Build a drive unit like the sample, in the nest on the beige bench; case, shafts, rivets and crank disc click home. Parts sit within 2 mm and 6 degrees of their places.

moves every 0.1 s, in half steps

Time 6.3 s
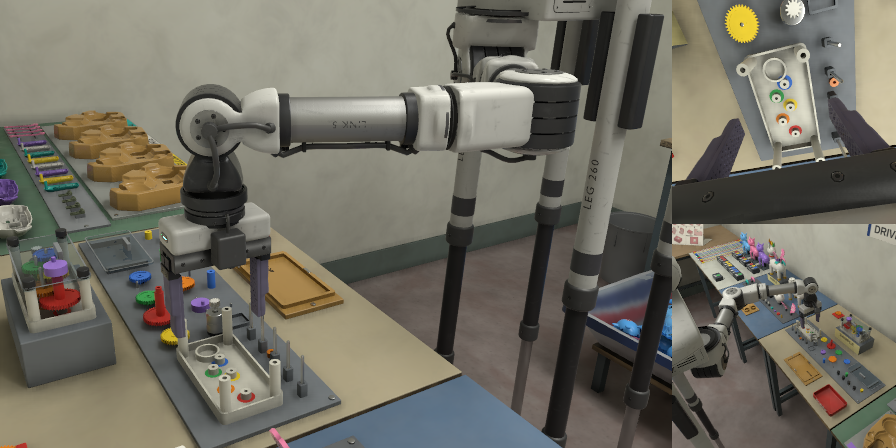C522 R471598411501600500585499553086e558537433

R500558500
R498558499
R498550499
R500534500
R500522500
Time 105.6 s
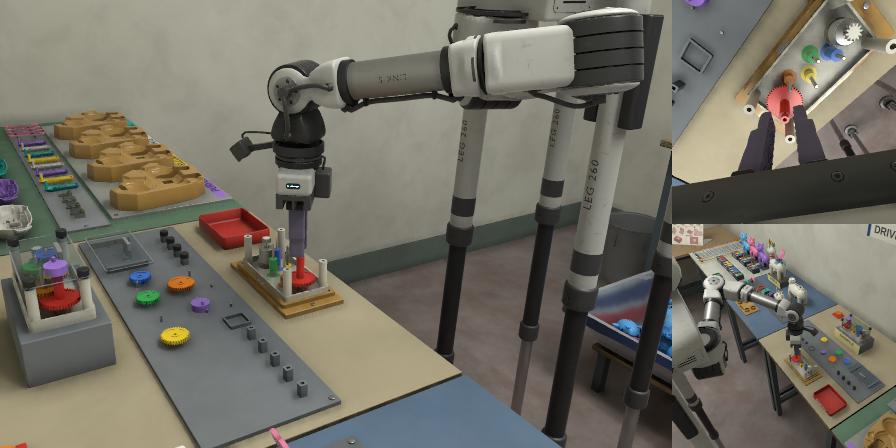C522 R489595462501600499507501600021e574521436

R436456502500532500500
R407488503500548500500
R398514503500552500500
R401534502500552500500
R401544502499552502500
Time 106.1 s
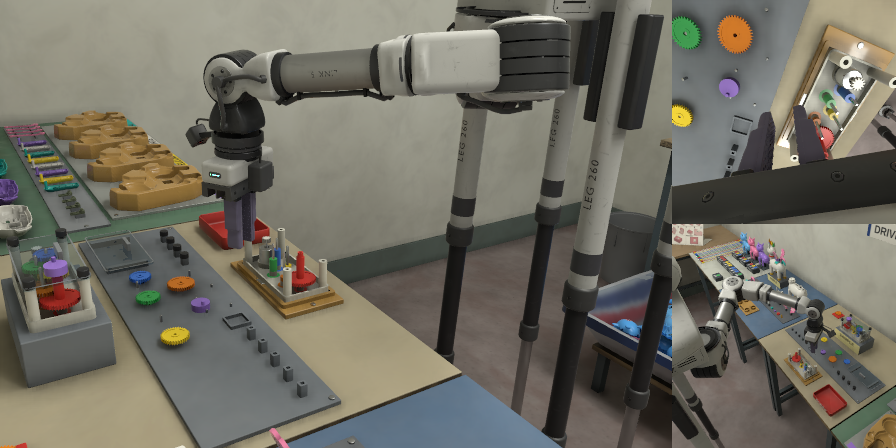C522 R467595462501600500546500589021e554523436

R405548502499548502500
R412548501499544502500
R428546500500538500500
R442542500499532502500
R460534500499520502500
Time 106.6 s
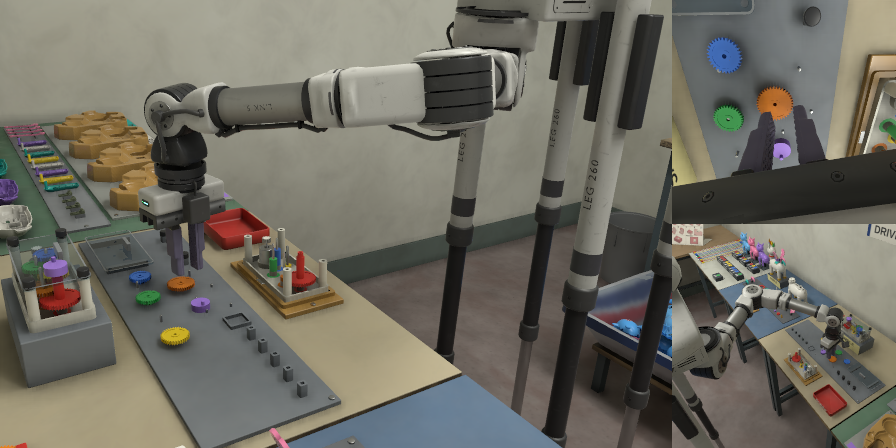C522 R449607463501600499573500568021e535532439

R478524500499510502500
R492514498
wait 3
R500500500500500500527
hold
hold
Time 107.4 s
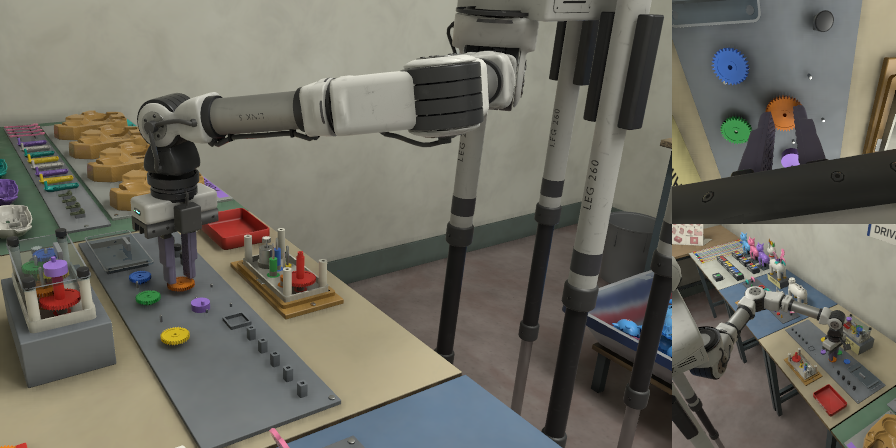C522 R447609462501600499575500566021e532534440

hold
hold
hold
hold
hold
R500504500
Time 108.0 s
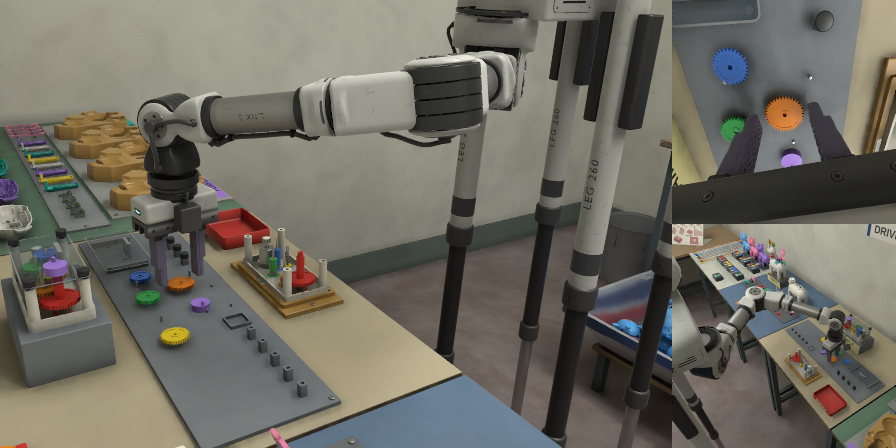C522 R447609462501600499575500567048e532534440

R500510500
R500514500
R500512500
R500508500
R500504500
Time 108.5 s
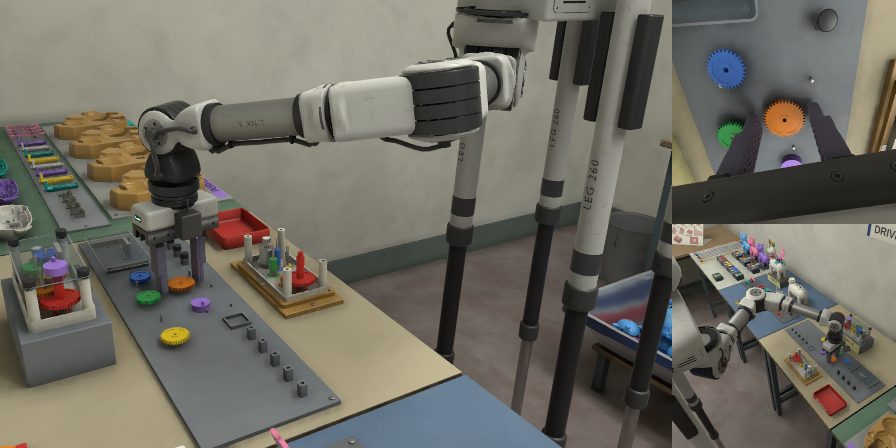C522 R447612463501600499575500567048e532536440

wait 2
R500500500500500500460
R500500500500500500460
R500500500500500500460
hold
R500500500500500500463
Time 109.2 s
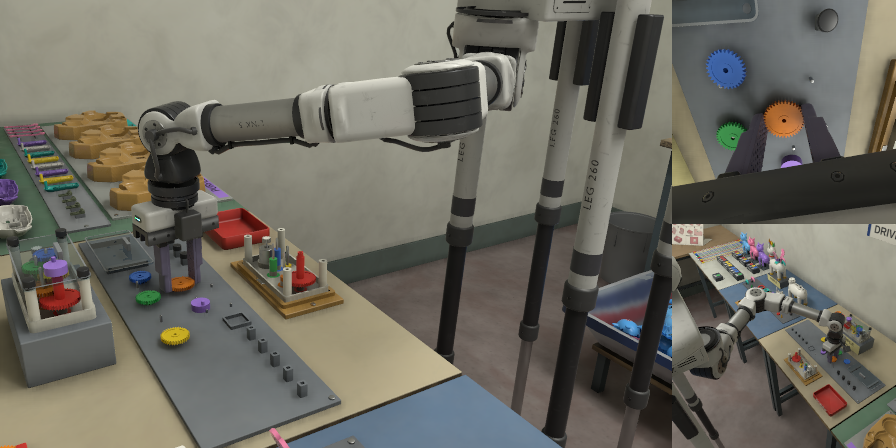C522 R447612463501600499575500567036e532536440

hold
R500498500
R502486501
R506472501500502500500
R530454502
R558444504500504500500
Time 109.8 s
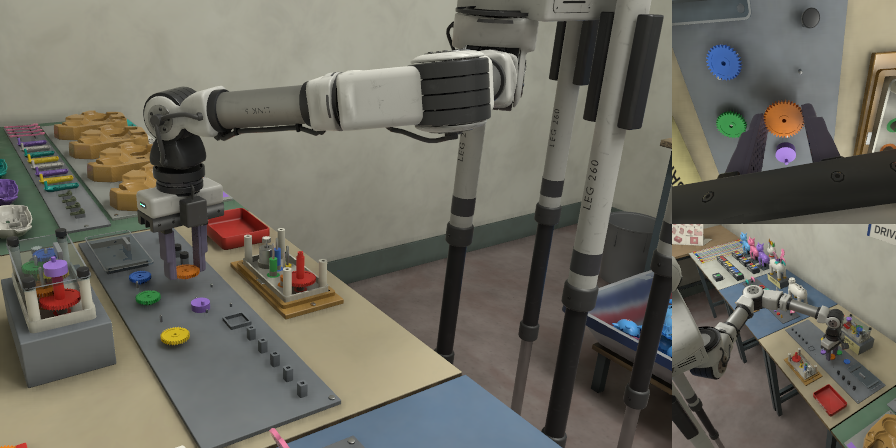C522 R450606463501600499575500566036e534533439

R587442505500506500500
R604450507501508498500
R610464508501506498500
R608474507501506498500
R595484507501506498500
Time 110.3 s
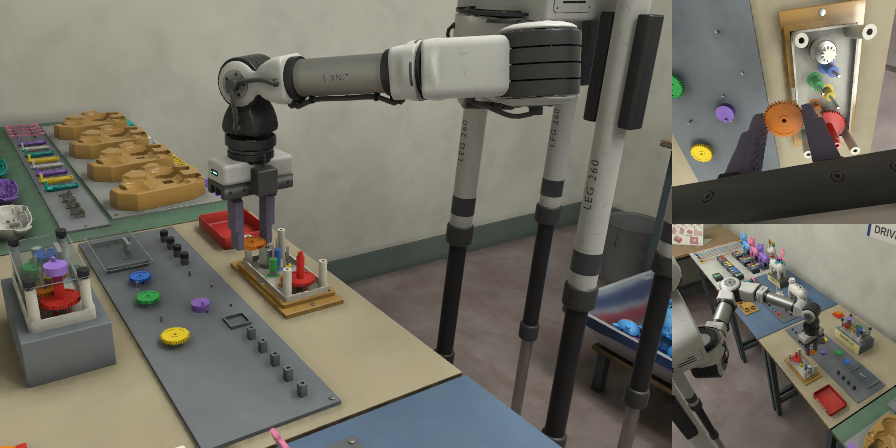C522 R475595465500600499579501561036e557524435

R578492505501506498500e573498496
R549502504
R526510502
R509510500
hold
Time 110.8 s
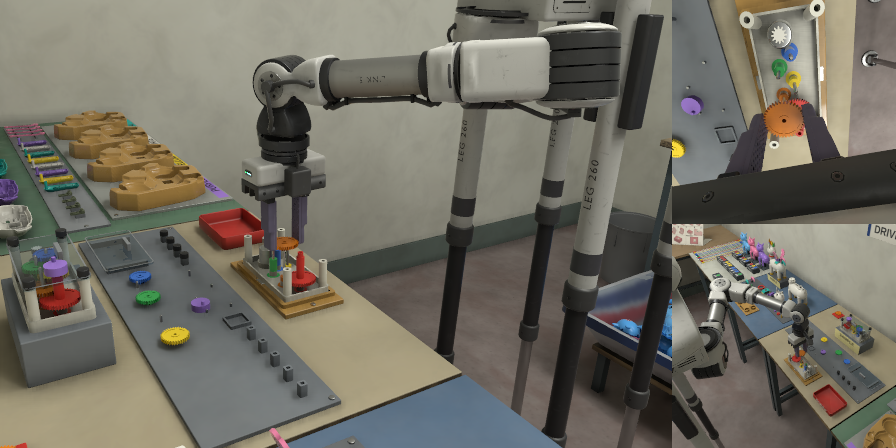C522 R484596466500600499580500560036e568524435

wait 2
R499502502
R499506502
R500510500
R498514499
R498516499
